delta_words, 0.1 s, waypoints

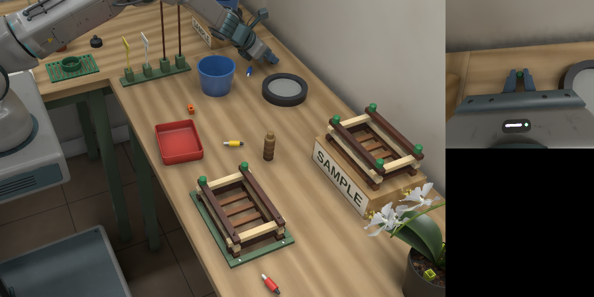R 159 809 1244, 67 67 32, 43 -1 -90, 15. Base. Camera 828, 1 69 72, 100 -1 0

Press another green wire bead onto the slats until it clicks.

R left 5 up 37 near 22 cw 1 close 15 B499500500
